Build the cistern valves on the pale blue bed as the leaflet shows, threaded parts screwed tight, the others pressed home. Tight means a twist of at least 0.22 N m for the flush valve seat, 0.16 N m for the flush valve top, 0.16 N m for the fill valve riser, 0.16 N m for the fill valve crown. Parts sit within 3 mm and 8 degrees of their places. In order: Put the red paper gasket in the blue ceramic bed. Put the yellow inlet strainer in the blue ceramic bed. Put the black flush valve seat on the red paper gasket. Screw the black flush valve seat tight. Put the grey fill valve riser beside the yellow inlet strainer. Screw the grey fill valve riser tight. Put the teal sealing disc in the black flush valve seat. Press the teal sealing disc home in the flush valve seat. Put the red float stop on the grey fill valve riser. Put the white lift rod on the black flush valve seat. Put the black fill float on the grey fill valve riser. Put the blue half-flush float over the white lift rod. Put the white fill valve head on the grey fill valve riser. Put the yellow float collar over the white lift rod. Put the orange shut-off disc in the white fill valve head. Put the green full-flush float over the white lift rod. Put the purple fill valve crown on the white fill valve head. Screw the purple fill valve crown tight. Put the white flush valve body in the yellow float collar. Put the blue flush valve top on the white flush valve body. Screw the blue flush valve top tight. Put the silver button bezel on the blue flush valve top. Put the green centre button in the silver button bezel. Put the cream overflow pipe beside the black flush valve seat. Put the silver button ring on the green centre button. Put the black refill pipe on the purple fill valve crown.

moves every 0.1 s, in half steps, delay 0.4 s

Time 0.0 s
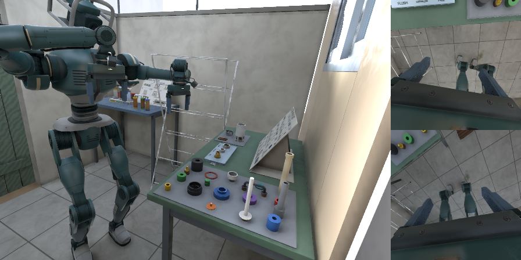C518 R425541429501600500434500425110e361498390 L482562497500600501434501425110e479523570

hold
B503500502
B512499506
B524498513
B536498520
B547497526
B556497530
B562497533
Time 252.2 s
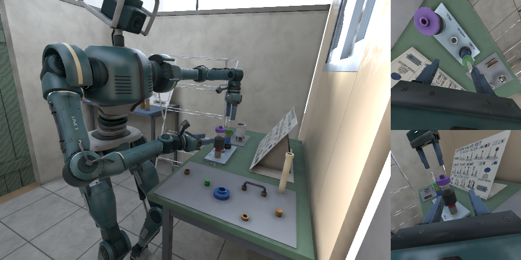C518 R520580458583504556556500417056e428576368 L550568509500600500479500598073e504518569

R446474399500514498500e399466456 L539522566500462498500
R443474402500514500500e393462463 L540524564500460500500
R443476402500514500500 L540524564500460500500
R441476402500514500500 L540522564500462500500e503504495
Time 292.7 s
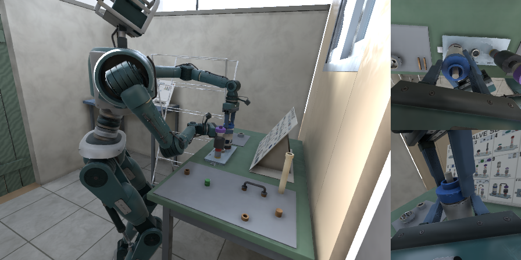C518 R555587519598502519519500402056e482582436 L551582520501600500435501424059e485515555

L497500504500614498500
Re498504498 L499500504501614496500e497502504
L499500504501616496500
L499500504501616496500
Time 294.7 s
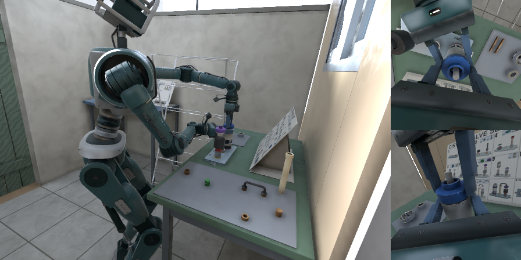C518 R555587519598502519519500402056e482582435 L550583520500600501534499594065e485518556

L502502500500398502500e500496500
L502502500500388502500
L502500500500386502500
L500502500500386502500e500496502
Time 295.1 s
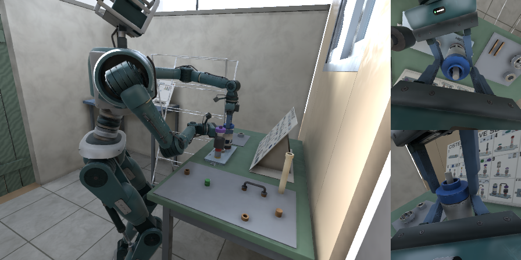C518 R555587519598502519519500402056e482582435 L550583520500600501521499598069e485518556

L500502502500386502500
Re498502500 L500500502500386502500e500492500
L502502500499386504500
L502502498500386502500
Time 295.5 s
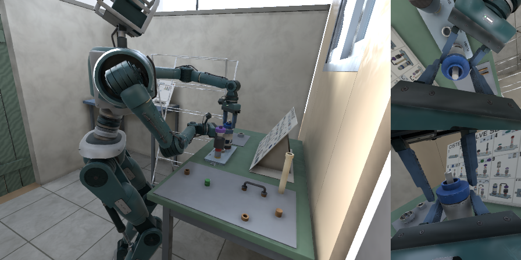C518 R555587519598502519519500402056e482582435 L550583520500600500444500583069e485518556

L502502500500386502500e500496498
L500502502500386502500
L502500500500386502500
L502500500499386504500e501492496
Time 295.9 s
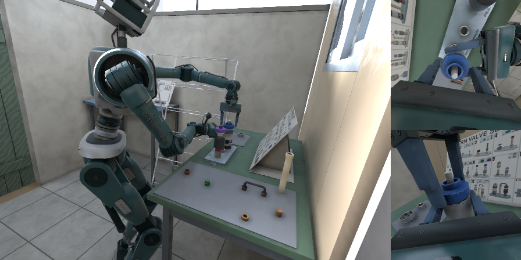C518 R555587519598502519519500402056e482582435 L550583520500600500401500516069e485517556

L502502500499386504500
L502500500500386502500
L500502500500386502500e500494500
L500502500500386502500
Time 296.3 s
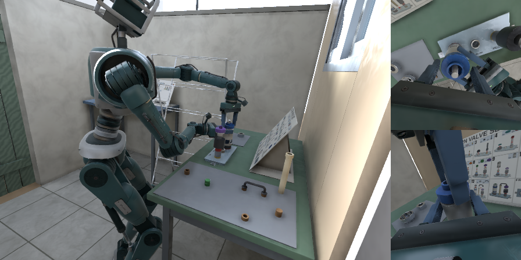C518 R555587519598502519519500402056e482582435 L550583520500600500421500438069e485517556

L500502500500386502500
L502500500500386502500e500492498
L502500500500386502500
L502500500500386502500
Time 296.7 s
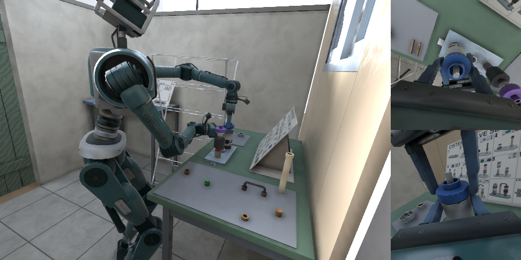C518 R555587519598502519519500402056e482583435 L550583520500600500492500400069e485515555

L500502500499386504500
L500502500499386504500e501490496
L502502500500386502500
L502502500500386502500
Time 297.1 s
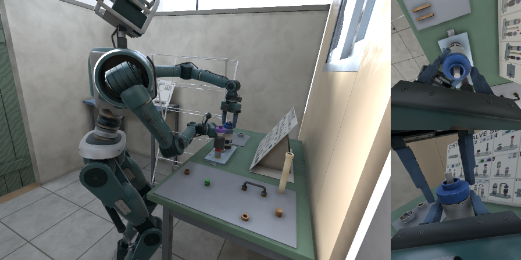C518 R555587519598502519519500402056e482583435 L550583520500600500567500426069e485514555

L502502500500386502500
L502502500500386502500e500492498
L502500500500410502500
L500500500500454500500
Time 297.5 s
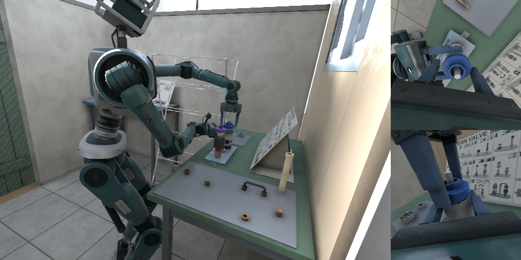C518 R555587519598502519519500402056e482582435 L550583520500600500600500499069e485512554

hold
L502502502
L502502500500500502460
L502502500500500502460
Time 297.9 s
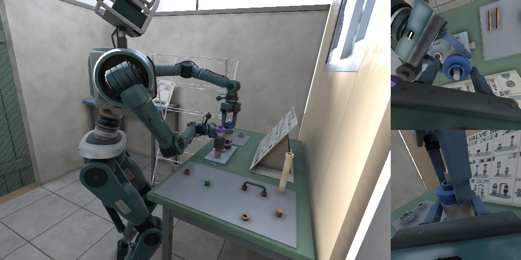C518 R555587519598502519519500402056e482582435 L550583520500600500577500564069e485511554

L500502500500500500460
L498502500500500500460
L498502500500500500490
L498502500500500500490
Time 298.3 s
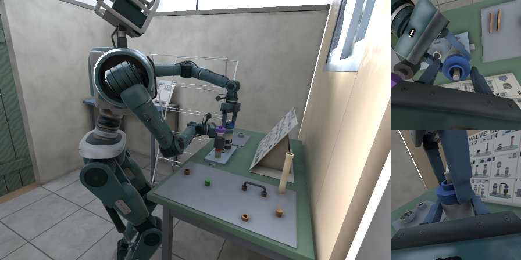C518 R555587519598502519519500402056e482582435 L550583520500600500576500565063e485511554

L498502500500526500490
L498502500500570500500
L498502500500602498500e502504500
L498502500500614498500
L498502500501618496500
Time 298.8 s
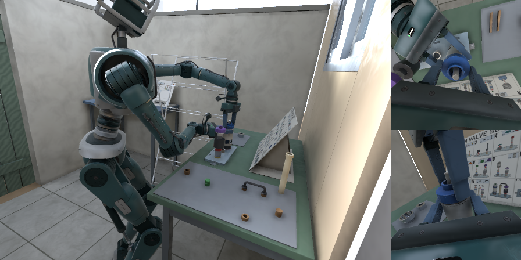C518 R555587519598502519519500402056e482582435 L551583520500600500576500565058e485511554

L498502500499618496500e496506507
L498502500499616496500
L498502500499616496500e496502507
L496502499499618496500
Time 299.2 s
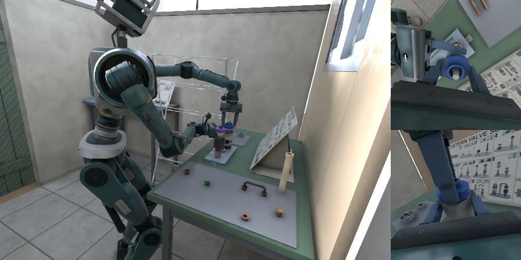C518 R555587519598502519519500402056e482582435 L551583520499600500600501510058e486513554

L496502499496618497500
L496502499496616497500e496504509
L496502499496616499500
L496502501496618499500
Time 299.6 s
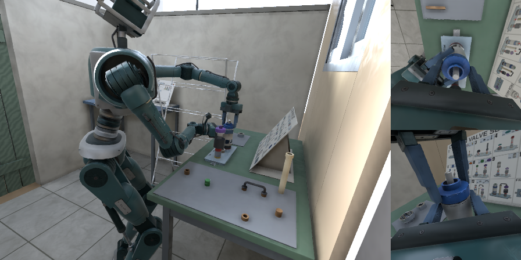C518 R555587519598502519519500402056e482582435 L551583520499600501574501433058e486514554

L496502501498616500500e499506506
L496502501498616500500
L496502501500616500500
L495500503500616500500e502504500
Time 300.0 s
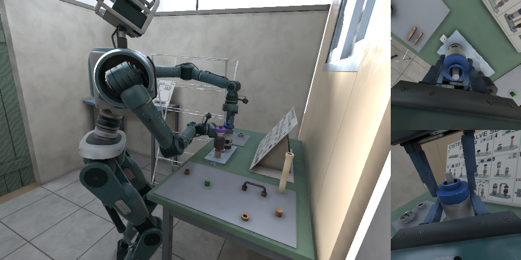C518 R555587519598502519519500402056e482583435 L551583520501600501501501400058e486515554

L495500503500616500500
L497500504500616500500
L497500504500616498500e499504504
L497500504500618498500
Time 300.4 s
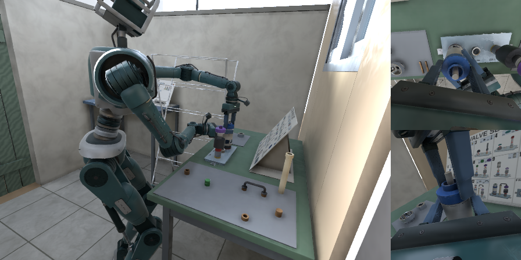C518 R555587519598502519519500402056e482582436 L551583520501600500427501432058e485517555

L497500504501618496500e496500507
L499500504499606496500
L499500504499588496500
L500500502499568496500e498498510
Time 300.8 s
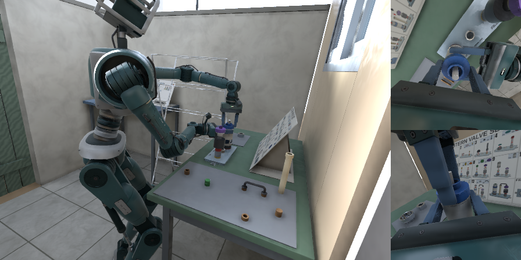C518 R555587519598502519519500402056e482583435 L551583520500600500400500507058e485518555

L500500502496554497500
L500500502496538497500
hold
hold
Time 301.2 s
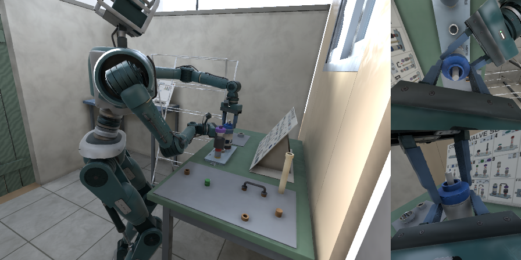C518 R555587519598502519519500402056e482582436 L550583520499600501431499572058e486518555

L500500502498508500500
hold
L500500502498508500514
hold
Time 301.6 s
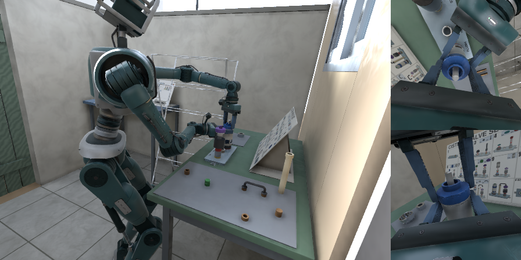C518 R555587519598502518518500402056e482582436 L550583520500600501450499587058e485518555

L500500502498506500500
hold
hold
hold
hold
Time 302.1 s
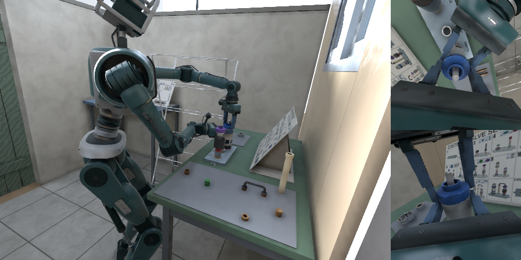C518 R555587519599502517517500401056e482582437 L550583520500600501451499587058e485518555

hold
R500510498
R500506498
R500500498
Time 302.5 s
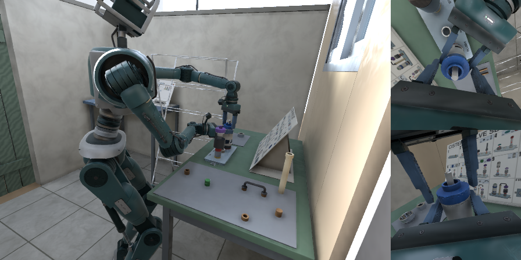C518 R555587519598502519519500402056e482582436 L550583520500600500453500588072e485518556

R500498498
R500496498
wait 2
R500498498500500502524 L500484500
R500500498 L500468500
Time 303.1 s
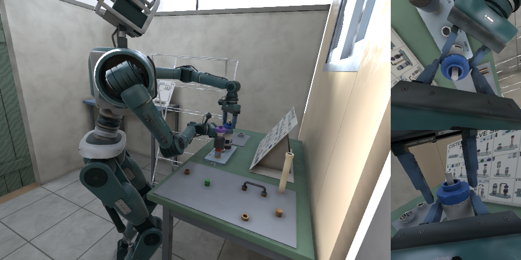C518 R555587519598502519519500402056e482582435 L550584520500600500453500588072e485518556

R500502500 L500456500
L500454500
L498456500
L498462500e498472500
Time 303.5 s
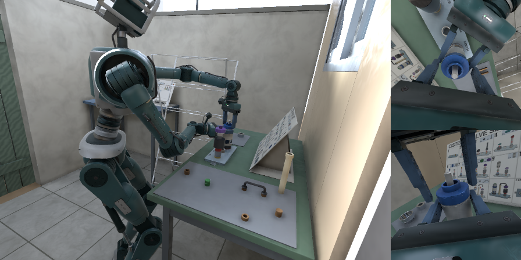C518 R555587518598503519519500402063e482582435 L550581520500600500453500588072e485518556

L500476500e500484498
Le500494498
hold
hold
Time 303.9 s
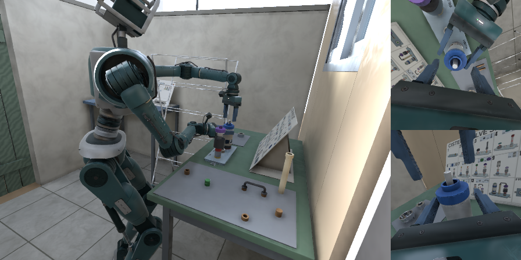C518 R555587518598504519519500402080e482582435 L550572520500600500453500588072e485514556

R478500495 L500486500
R457500491 L500474500
R437498489 L500476500
R433490486e476520479
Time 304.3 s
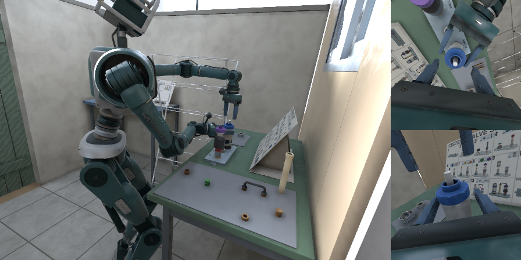C518 R555587518598504519519500402080e482582435 L550570520500600500453500588072e484511556

R459460483500498500500e493512474
R493428476500496500500e512502472
R515410466500494498500e523496466
R522412456500492498500e530496455
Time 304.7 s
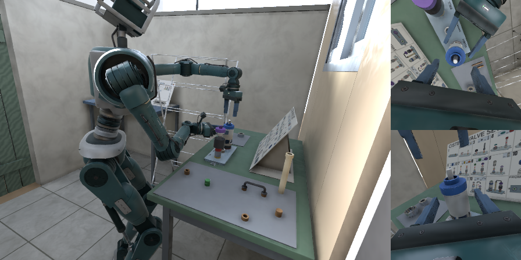C518 R545587517598504519519500402080e478585433 L550566520500600500453500588072e484510556

R526436436500488500500
R530460416500484500500
R526478403500482500500
R521482400500480498500
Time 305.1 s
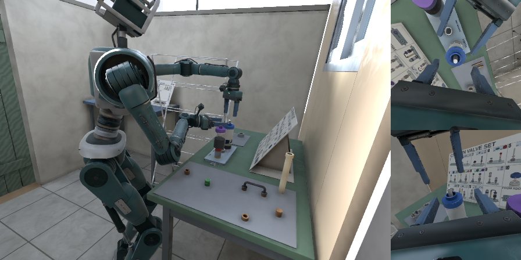C518 R544572511597504522522500403080e479586427 L550566520500600500453500588072e484509556

R513484399500480498500
R507484397500482500500
R501484398500482500500
R495484399500482500500
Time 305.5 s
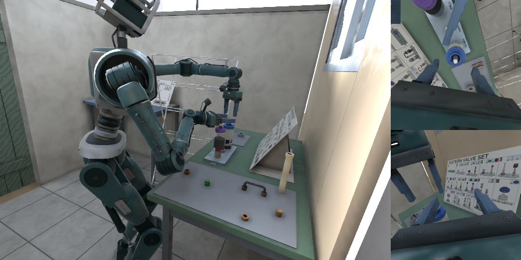C518 R549564493594504534534500406080e485585407 L550566520500600500453500588072e484510556

R489486398500484500500
R485484397500484500500
R481486398500484500500
R476486401500484500500
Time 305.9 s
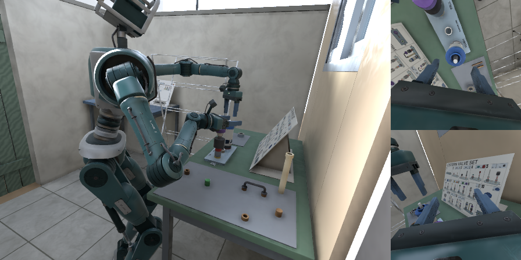C518 R550561472588503547547500412080e485576378 L550566520500600500453500588072e484510556

R475488413500488500500
R479490426500490500500
R479492434500492498500
R476492438500490498500
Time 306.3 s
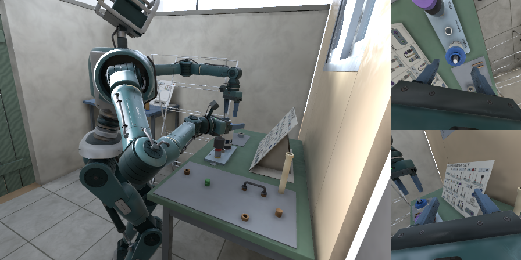C518 R546557450582504557557500418080e476556351 L550566520500600500453500588072e484510556

R474490439500490498500e529326518
R474488437502490498500e515356528
R469486424502490498500
R462486410500488498500
